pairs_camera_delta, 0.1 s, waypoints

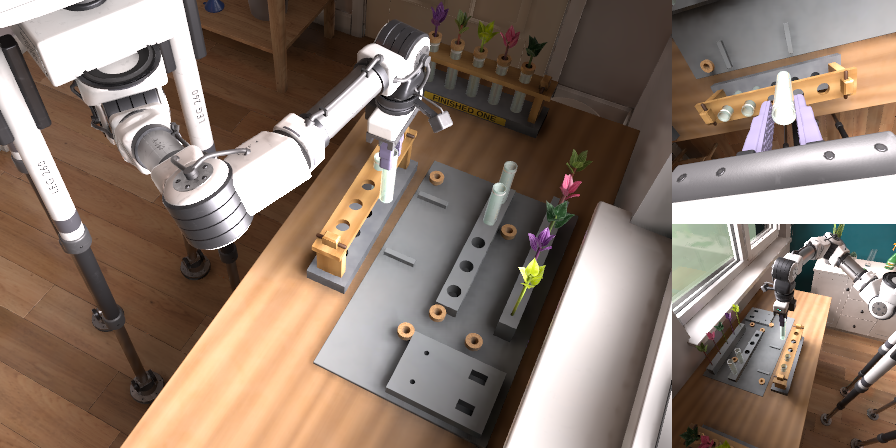R 92 -115 1144, -1 61 80, -46 70 -54, 24. Base. Camera 1880, 1 -60 -80

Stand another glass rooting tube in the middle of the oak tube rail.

position x=-26 y=-33 z=+33 rotation rx=+0.0 ry=+0.4 rz=+0.9 grip=-4 | base forward=-1 left=+0 turn_left=+0.0
